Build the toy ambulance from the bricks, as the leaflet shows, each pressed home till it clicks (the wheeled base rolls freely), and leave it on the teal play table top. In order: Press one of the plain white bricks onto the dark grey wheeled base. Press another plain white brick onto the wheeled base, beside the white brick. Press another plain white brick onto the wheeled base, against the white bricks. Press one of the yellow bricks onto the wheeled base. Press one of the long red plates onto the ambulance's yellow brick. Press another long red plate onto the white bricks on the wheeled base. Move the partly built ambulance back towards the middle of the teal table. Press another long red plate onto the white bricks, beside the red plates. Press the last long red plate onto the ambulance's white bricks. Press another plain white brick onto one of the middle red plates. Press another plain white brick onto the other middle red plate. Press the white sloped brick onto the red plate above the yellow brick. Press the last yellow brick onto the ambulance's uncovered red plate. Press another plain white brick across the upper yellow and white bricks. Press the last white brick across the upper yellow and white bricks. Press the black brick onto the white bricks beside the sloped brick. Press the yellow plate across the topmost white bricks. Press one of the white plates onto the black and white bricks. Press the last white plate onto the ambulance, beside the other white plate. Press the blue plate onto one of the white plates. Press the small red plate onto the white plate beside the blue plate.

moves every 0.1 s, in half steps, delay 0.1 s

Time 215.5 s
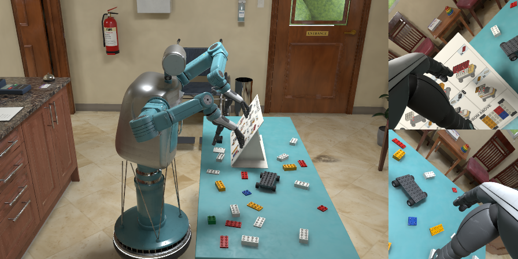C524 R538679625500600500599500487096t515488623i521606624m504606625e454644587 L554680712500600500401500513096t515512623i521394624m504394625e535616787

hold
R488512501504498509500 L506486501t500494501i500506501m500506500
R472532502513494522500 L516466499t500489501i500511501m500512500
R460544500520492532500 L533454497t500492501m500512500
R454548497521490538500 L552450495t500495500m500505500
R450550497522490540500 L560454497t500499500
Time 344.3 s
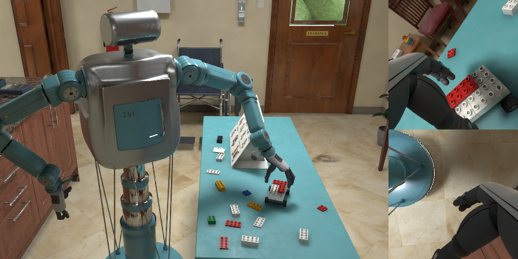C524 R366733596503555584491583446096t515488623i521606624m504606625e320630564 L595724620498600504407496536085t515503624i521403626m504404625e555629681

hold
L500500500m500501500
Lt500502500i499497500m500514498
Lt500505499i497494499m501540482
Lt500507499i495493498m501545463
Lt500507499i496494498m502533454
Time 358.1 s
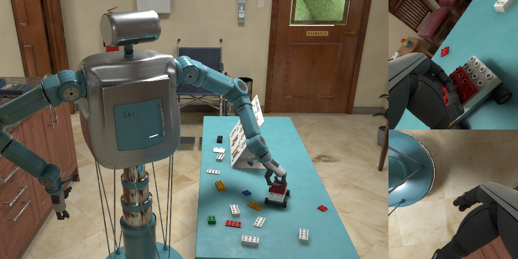C524 R366734596503555584491583446096t515488623i521606624m504606625e320630564 L592732620500600501408499539000t518460603i520448604m506456569e550638682

L500482500t500504503i499494503m500500506
hold
L500498500
hold
hold
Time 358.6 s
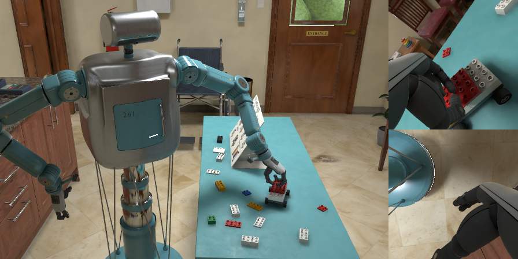C524 R366733596503555583491583445096t515488623i521606624m504606625e320630564 L592729620499600501408499538000t518463606i519442608m506457574e551635683

L497498496500502500500
L487484487500508500500t500506501i499494500
L471472472500518500500t499510500i498490500
L449480450500534500500t499509500
L430498431500550500500
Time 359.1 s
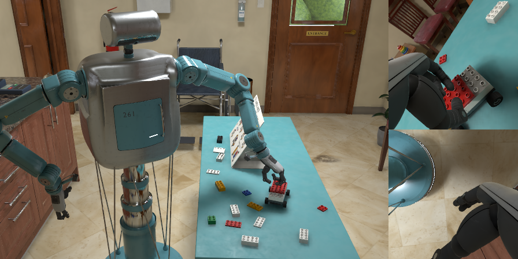C524 R366733596503555584491583445096t515488623i521606624m504606625e320630564 L588725616500600501412499547010t518470607i517435608m506456574e552632683

L422508423500562500500i500499500
L424508424500568500500
L427510427499568502500
L428510430497568501500
L428510430497568501500
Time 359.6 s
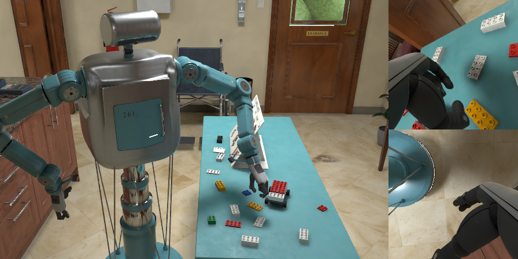C524 R366733596503555584491583445096t515488623i521606624m504606625e320630564 L568727596500600501452499588014t517474607i517432608m506456574e554636678

L427510427499568502500
L426512425499566502500
L427516427499562502500
L434526435499552502500
L449534450500538500500
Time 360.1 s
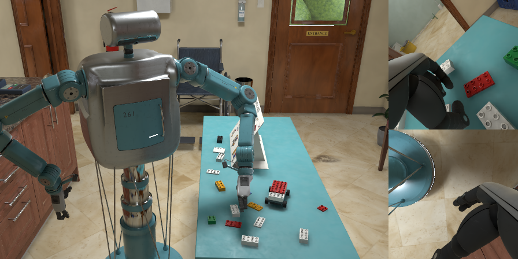C524 R366733596503555584491583446096t515488623i521606624m504606625e320630564 L546732576500600500513500599014t517474607i517432608m506456574e558640656

L471540469500524500500
L487540487
L497526496
hold
L499500502500500500500
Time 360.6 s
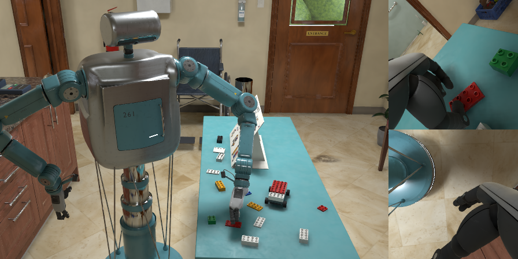C524 R366733596503555583491583445096t515488623i521606624m504606625e320630564 L543739571500600500524500597014t517474607i517432608m506456574e557643648

hold
L500502500
L500508500
L497514501
L497522501
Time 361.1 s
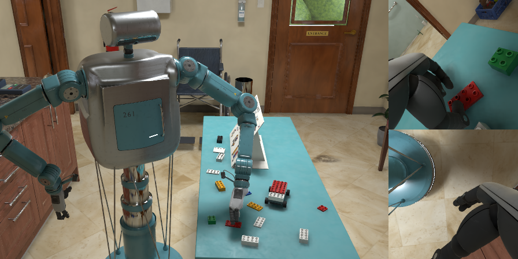C524 R366733596503555583491583445096t515488623i521606624m504606625e320630564 L542741572500600500524500597014t517474607i517432608m506456574e556644647

L500526500t500497500i500503500
L501520498t501495500i501505500
L500512500i501505500
Lt500497500i500505500
Lt499503500i500505500
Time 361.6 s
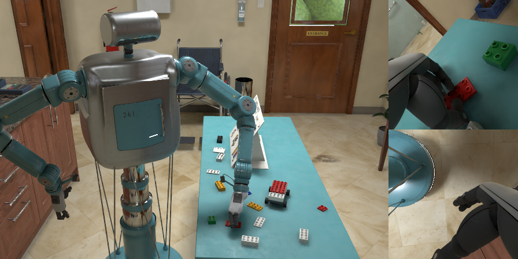C524 R366733596503555583491583445096t515488623i521606624m504606625e320630564 L542745572500600500524500597008t518470607i518437608m506456574e555646645

Lt500501499i500501499
Lt501497498i501503498m500500498
L499498502t501492496i501505497m500500497
L499472502500496500500t501494497i501505498m500500497
L504444502500488500500t500496498i501505498m500500497
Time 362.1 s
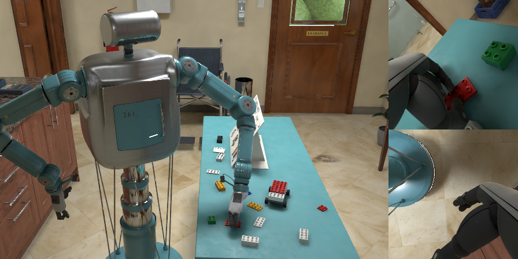C524 R366734596503555584491583446096t515488623i521606624m504606625e320630564 L542743572500600500523500597007t518470606i518438608m507456571e555646647

L514438512502468501500t500499499i501503499m500500497
L525446517500448500500m500500497
L535460524500436500500i500504498m500500497
L542472528498428499500t499498498m500500497
L545482530498426499500t500497498i501505497m500500497e469522545
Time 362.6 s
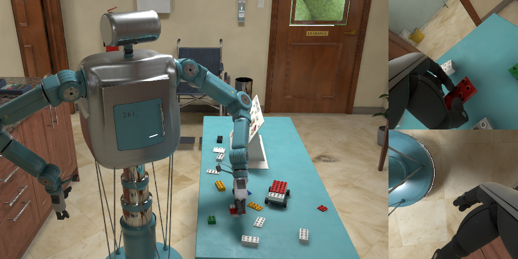C524 R366733596503555583491583445096t515488623i521606624m504606625e320630564 L548731576499600500484499599007t518470606i518438608m507456567e553647661

L544488529501424498500t500496498i501506497m500500497e469526531
L540492527501424498500t500495497i501507496
L537494528500424500500t500494497m500499498
L537494528500426500500
L536496527500426500500t500492497i502510496
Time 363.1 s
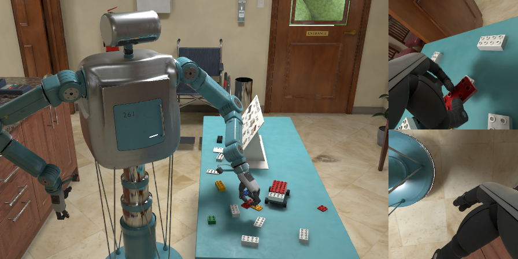C524 R366733596503555583491583445096t515488623i521606624m504606625e320630564 L559727584500600500424500565008t518469606i518438608m507456563e544654670

L534498526501426498500
L533498523503426499500e471534469
L533496523502426501500e476530463
L533496523500426500500e476528459
L535496524500426500500
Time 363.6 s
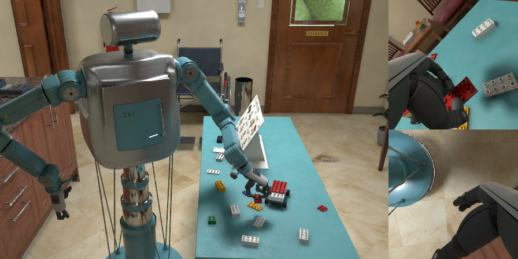C524 R366733596503555583491583445096t515488623i521606624m504606625e320630564 L570726592500600499400500496008t518469607i518438608m507455563e534664663

L535496524502426501500
L537496525502426501500
L538494526502426501500
L540494527500428500500
L544496529500428500500
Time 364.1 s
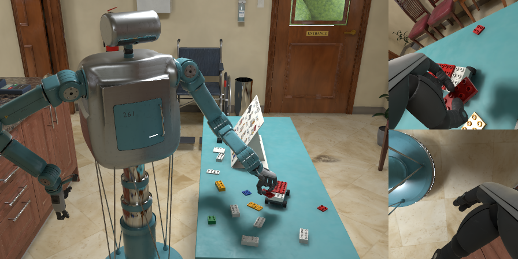C524 R366733596503555583491583445096t515488623i521606624m504606625e320630564 L581724599500600500425500434008t518469607i518438608m507455563e531668649

L545498531502434501500e518488446
L545500531502442501500
L537512525500458500500
L521526515500476500500
L510524507501490498500
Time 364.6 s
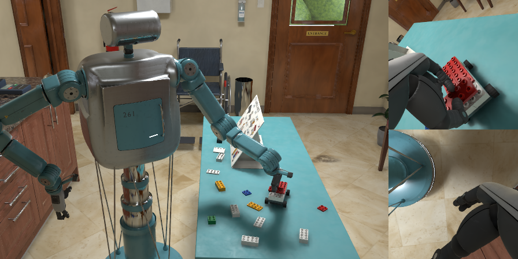C524 R366733596503555583491583445096t515488623i521606624m504606625e320630564 L590726606499600500461499408008t518469607i518438608m507455563e535666639

Lt500492496
L502500501t500495497i501507496
Lt500497498i501505497
hold
L500504500500502500500t499497498
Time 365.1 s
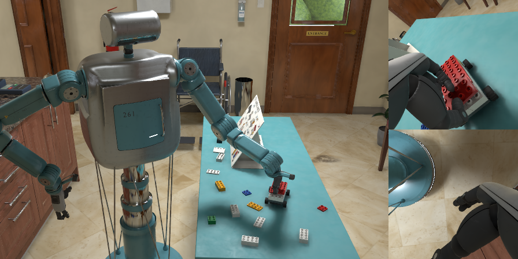C524 R366733596503555583491583445096t515488623i521606624m504606625e320630564 L591728607500600500463500407008t518470607i518438608m507455563e535665637

L498508499500506500500m500500501
L498510499500506500500
L498510499500504500500
L500508500
L500504500
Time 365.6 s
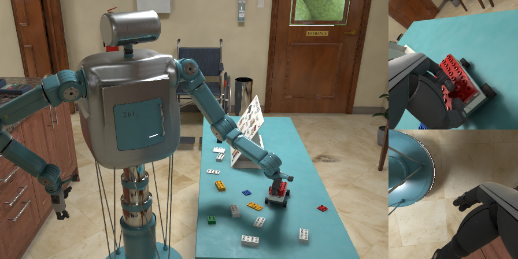C524 R366733596503555584491583445096t515488623i521606624m504606625e320630564 L591730607500600500460500408008t518469607i518438608m507455564e534665637

hold
hold
hold
hold
hold
L498500499
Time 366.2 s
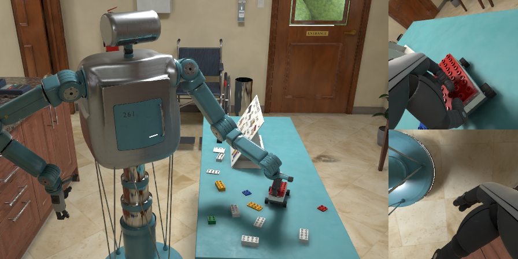C524 R366733596503555584491583446096t515488623i521606624m504606625e320630564 L591730607500600500460500408008t518470607i518438608m507455564e534665637

hold
hold
L500502500
hold
L501502498
L501502498
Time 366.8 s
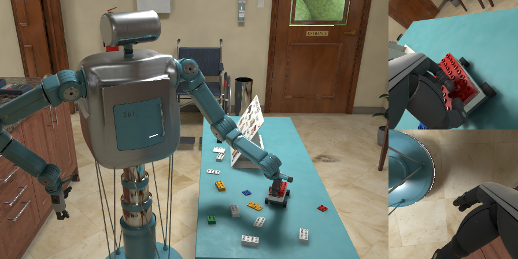C524 R366733596503555584491583446096t515488623i521606624m504606625e320630564 L591730607500600500460500408008t518470607i518438608m507455564e534665637

L500502500
L501502503
L501504503
L500506500
L498510499
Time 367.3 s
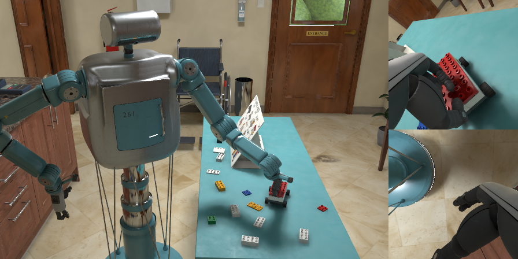C524 R366733596503555583491583445096t515488623i521606624m504606625e320630564 L591731607500600500460500408008t518470607i518438608m507455564e534665637

L498514499
L500520500t499496498i501506498
L500528500i501507497m500500499
L498534499t499495498i501508497
L498540499499500502500t500494498i501509498
